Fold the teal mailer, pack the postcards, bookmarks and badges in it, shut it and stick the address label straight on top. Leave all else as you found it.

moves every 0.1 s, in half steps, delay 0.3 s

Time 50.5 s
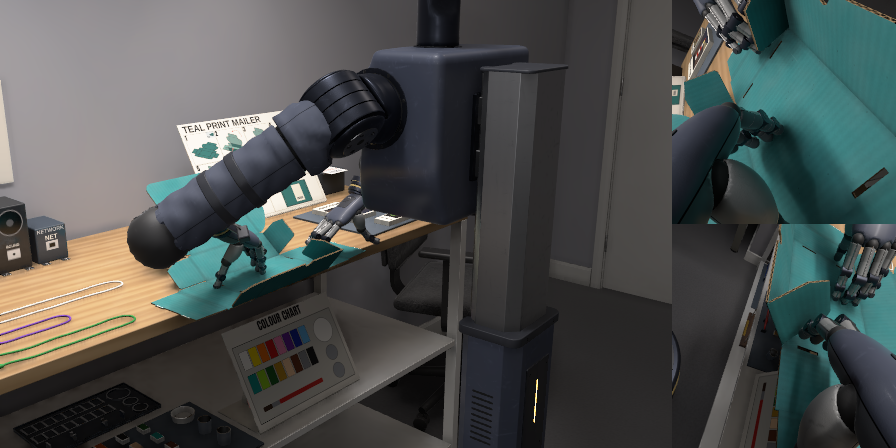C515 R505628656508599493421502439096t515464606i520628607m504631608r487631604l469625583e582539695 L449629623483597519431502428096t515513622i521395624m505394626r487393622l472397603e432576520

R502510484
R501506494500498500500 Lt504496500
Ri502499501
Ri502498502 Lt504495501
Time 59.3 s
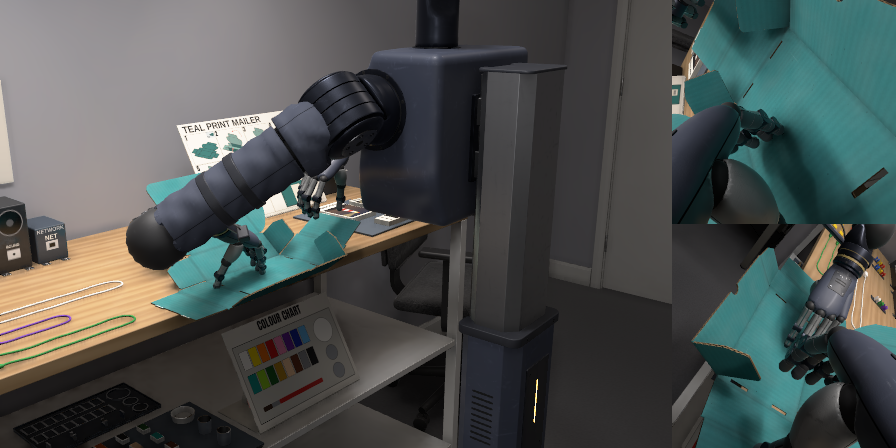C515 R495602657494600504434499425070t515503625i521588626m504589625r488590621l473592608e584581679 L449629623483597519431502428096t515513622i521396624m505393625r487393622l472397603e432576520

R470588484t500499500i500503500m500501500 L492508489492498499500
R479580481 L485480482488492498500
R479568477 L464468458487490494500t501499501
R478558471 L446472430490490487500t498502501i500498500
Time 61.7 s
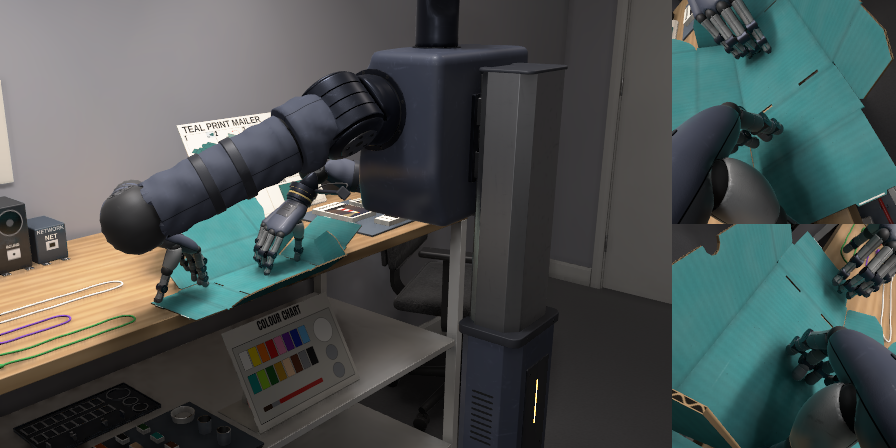C515 R470629644490599509439502421082t515500624i522607623m504587624r488590621l473592608e564593667 L424624592493600501442497419096t515512623i521395624m505393625r487393622l472397603e430562499

Rt503533493i500472499m500497500 Le523544505
Rt498471505i501491499m500504501r500493500l500495501 Le523544507
Rt497457508i501500500m500512501r500500501l500498501 Le525546509
Ri502501500m500511501r500502500 Le521538509
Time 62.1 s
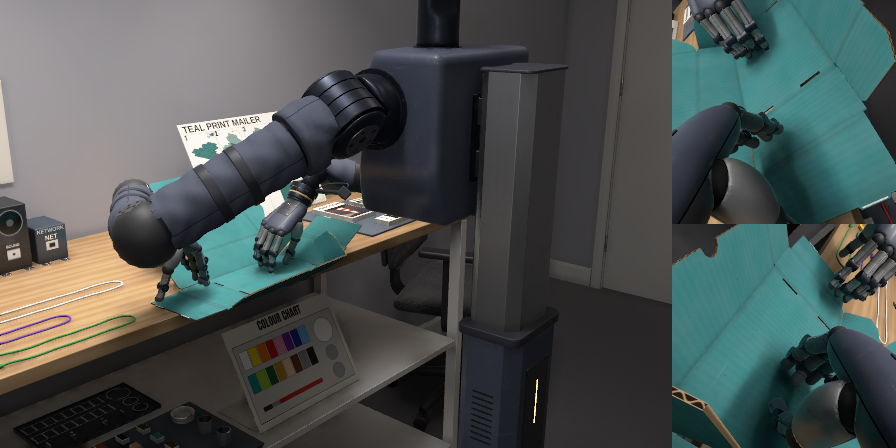C515 R470628644489599507439498420022t517546617i520589626m504577624r488590621l473592608e564593667 L424624592493600501442497419096t515512623i521395624m505393625r487393622l472397603e433568500

Rt499470502
Rt500470501i502499501l500502499
R499502504500500500500t501469500
R499504504t502472498
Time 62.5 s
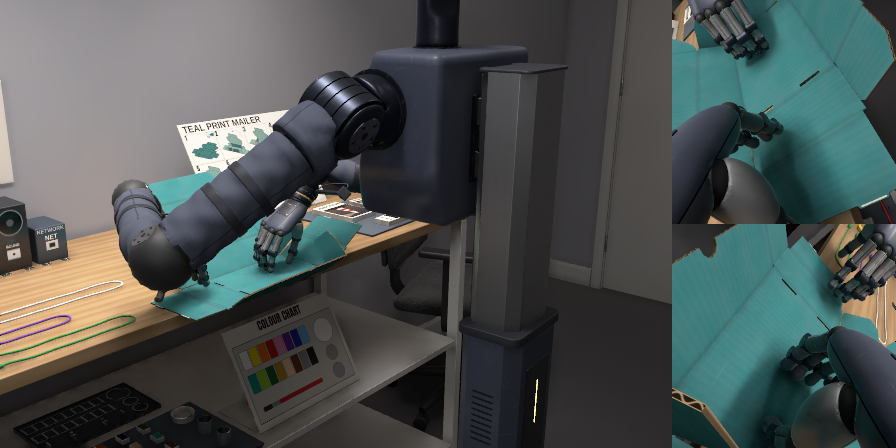C515 R470628644489599507439499421050t515524623i520590625m504588625r488589622l473590609e565593667 L424624592494600501442497419096t515512623i521394624m505393625r487393622l472397603e438577501

Rt501494499l500499501
Rt500508501i499499500
Rt499512502l500499501
R500504500l500501500
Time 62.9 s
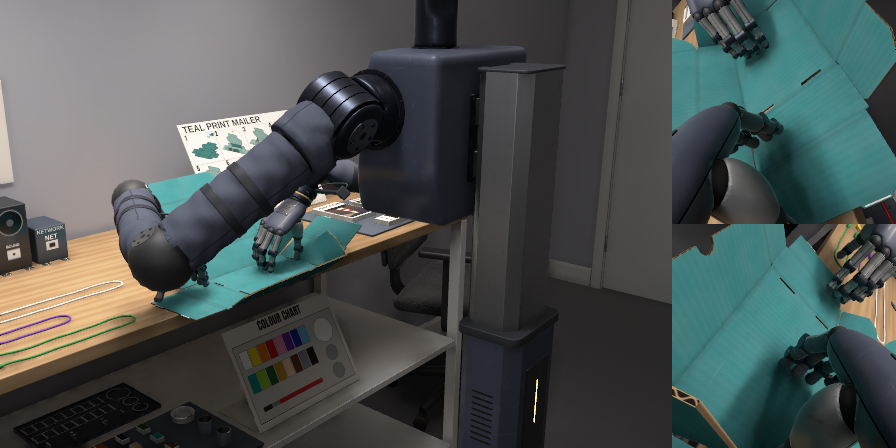C515 R469628644488599506439498421083t516492623i523590626m504589625r488590621l473592608e565593667 L424624593494600500442496419096t515512623i521394624m505393625r487393622l472397603e438578502

Rt500505500i499499500 Le506508501
Le513520504
Rt500504500 Le517526508
R502510502502500498500t500504500 L483500490498496498500t500508496i500491495m499493496r500492495l500493495e516526512
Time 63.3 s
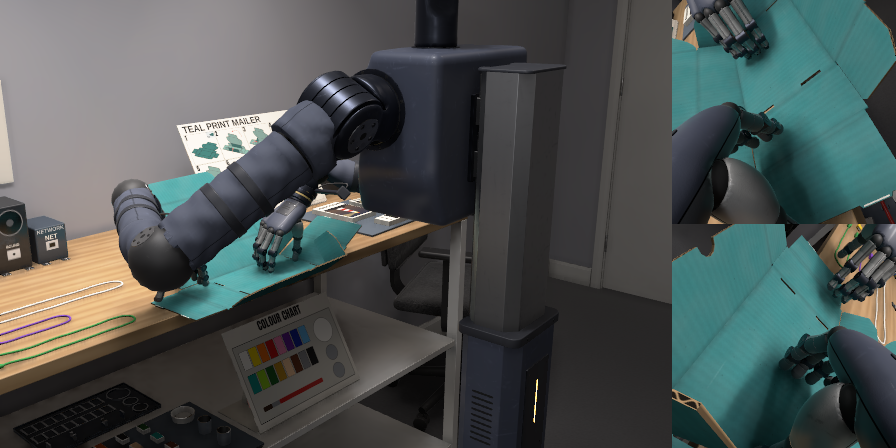C515 R470628644489599507439498421073t515501624i522589625m504589625r488590621l473591609e565593667 L424624592493600500442496419096t515512623i521395624m505393625r487393622l472397603e438577502

R509526505503500494500 L448500471490488497500t500513493i500484490m499484490r500484489l499484487e503508510
R513534506505502493500 L414502477485480496500t500520487i500479486m500482487r500481487l498481484
R511534507505502493500t502502501 L391504516488474500500t497517486i500483486
Ri501496501 L392508555494474501500t499511490m500490492r500491493
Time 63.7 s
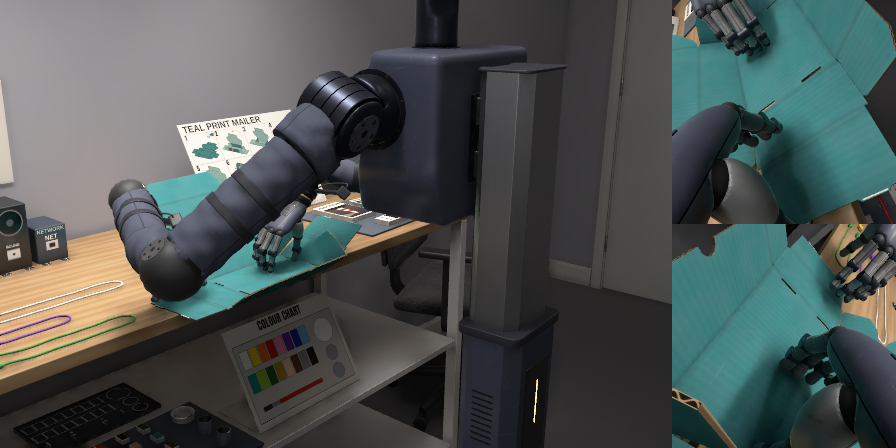C515 R470628644489599507439499420071t514504624i521590625m504589625r488590621l473591608e564593667 L422624591494600499443496418096t516516621i521391623m504389623r487389619l472394601e441582503

Rt504501501 L410512570496478501500m500494496r500495495l499496495
Rt505500501i502495501 L449514569498484502500l499496496
L498514565500492502500
Rt505499500i502494501 L539516537502500502500
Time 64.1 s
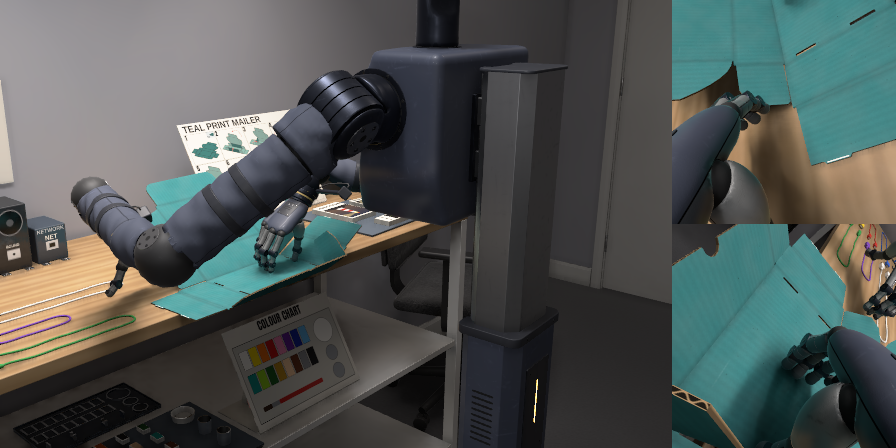C515 R470628644489599508439500421070t512506624i519592625m504589625r488590621l473591608e565593667 L401625595497600491459491409096t514535607i521371608m504372610r487371607l470378587e437580514

Ri502494501 L565514487508510499500
R509534505t506499500i502493501 L574512450514514498500
Ri502493501 L573512440517510504500i502500500
Ri502492502 L570508452517504510500i503500500
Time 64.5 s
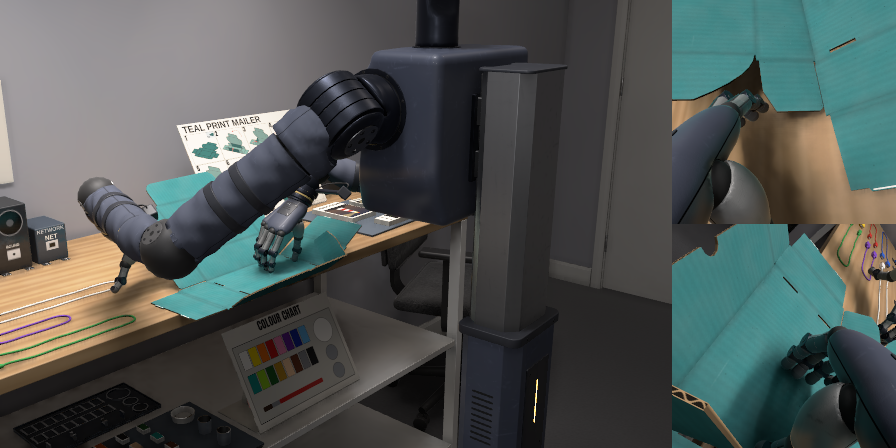C515 R470628644489599508439500421070t513506625i520592625m504589625r488590621l473591608e565593667 L401627604497600491463490408096t514536606i521370607m504369608r487369604l469375584e436582525

Rt506499501 L570504467514502514500
L572502482508500513500
Rt507499500i503492501 L574506496503496506500i502500500
L570508509500494500500
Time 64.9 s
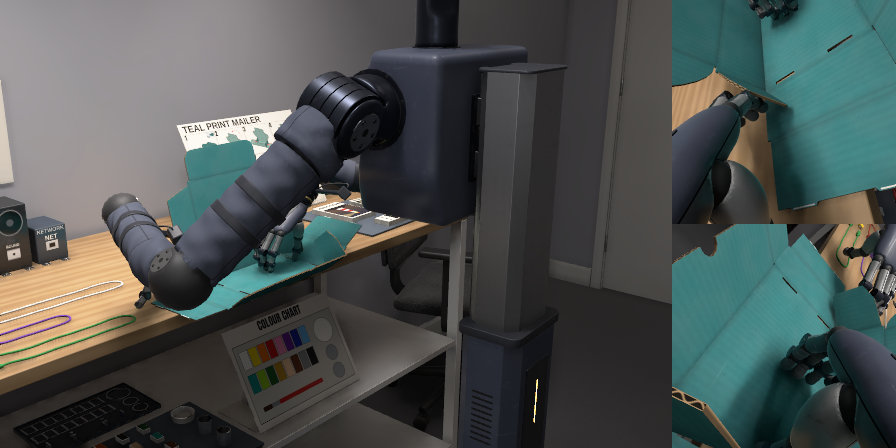C515 R470628644489599508439499421070t514505624i520591625m504589625r488590621l473591608e565593667 L418629593492600504458500409096t514536606i521370607m504369608r487369604l469375583e444586504

L564508524
L553508537i499500500
Ri502492500 L539510549
L519508554500500502500
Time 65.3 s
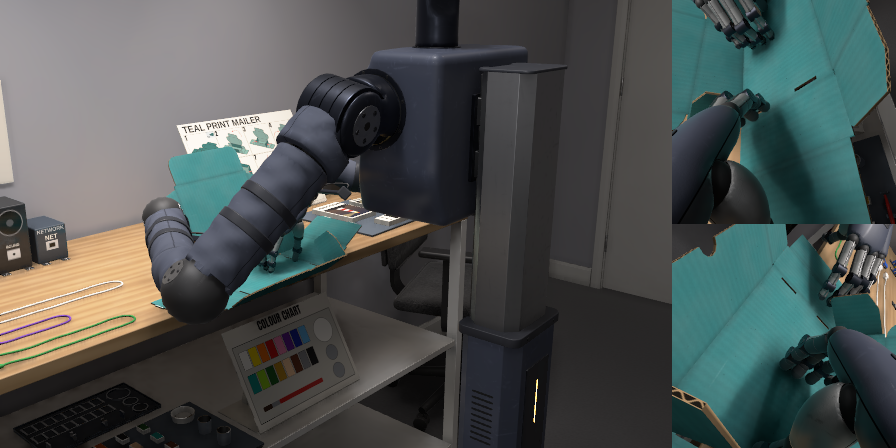C515 R470628644488599507439499421071t515504624i521590626m504589625r488590621l473591608e565593667 L433629592487599506461500408096t514536606i523370607m504370609r487369604l469375583e450587494

Ri502491500 L499508553503500504500
L488506544503500506500
L484504530503500506500
L484500518
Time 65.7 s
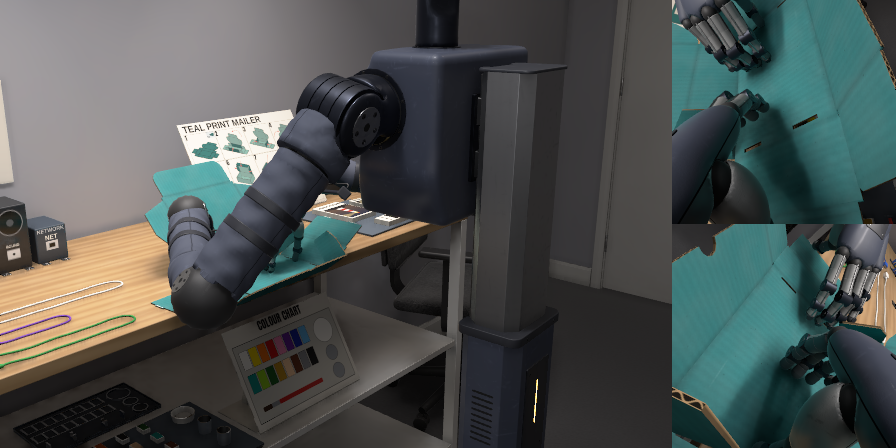C515 R470628644489599508439499421071t515504624i521590625m504589625r488590621l473591608e565593667 L440631602486599506461500408096t514536606i522370607m504369608r487370605l469375583e452592501

Ri502490501 L491502509500500502500
L499502496
L507500477497500496500
L507498463495500491500r499499500
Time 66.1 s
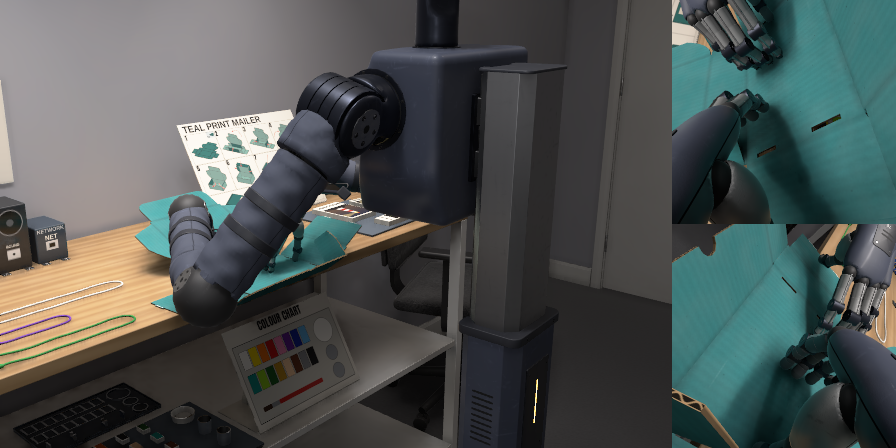C515 R470628644489599508439499421071t515504624i521590625m504589625r488590621l473591608e565593667 L438631607483598508460501408096t514536606i521370607m504369608r489369604l469375583e452593506

Rt506500501i502489501 L498498454494502489500
L483498446494504489500
L467500432494504489500r500501500
Ri502489501 L457500421494504489500e495462446
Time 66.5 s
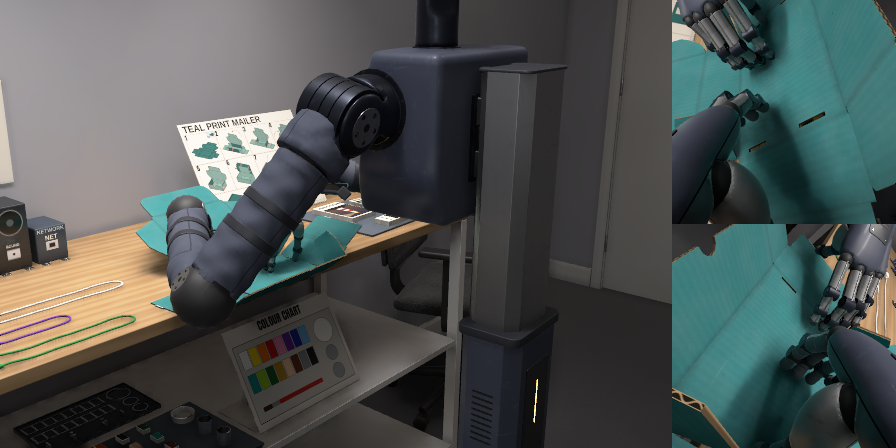C515 R470628644489599508439499421071t515504624i521590625m504589625r488590621l473591608e565593667 L439631601487599506460500408096t514536606i521370607m504369608r487369604l469375583e452592502

L456502413495506491500e498460442
L468502407495502491500e506454435
Ri502489501 L489502403495494491500
L514504409497486492500
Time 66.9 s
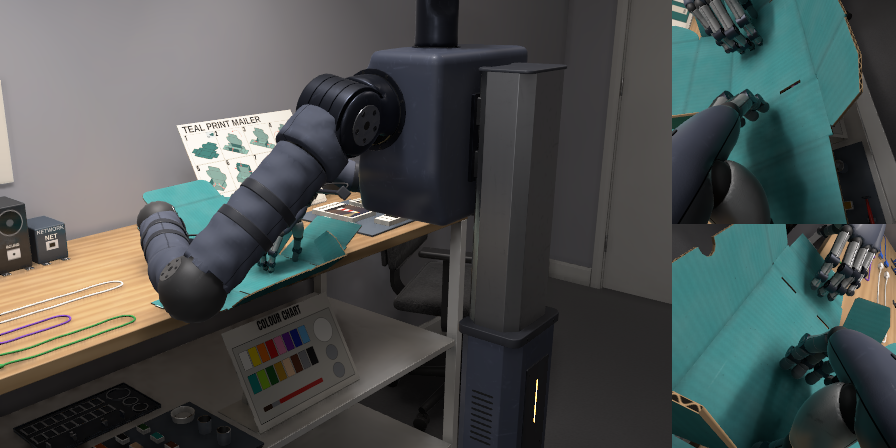C515 R470628644489599508439499421071t515504625i521590625m504589625r488590621l473591608e565593667 L433630585495600504457501410096t514536606i521370607m504369608r487369604l469375583e450585492

R513536506t505501500 L539510432505478493500
L554512453509472495500
L561514460511472494500
L566516465514472496500e577474439
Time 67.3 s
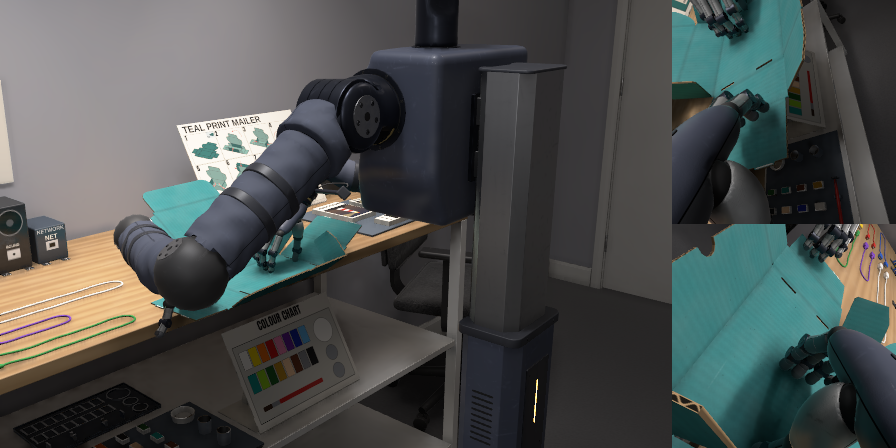C515 R470628644489599508439499421071t515504625i521590625m504589625r488590621l473591608e565593667 L431631567500600502461501408096t514536606i521370607m504369608r487369604l469375583e453574476

Rt505501500 L571520474518468496500
L576520480520464497500
Ri502488501 L578520482520462497500
Ri501488500 L584524495520458499500
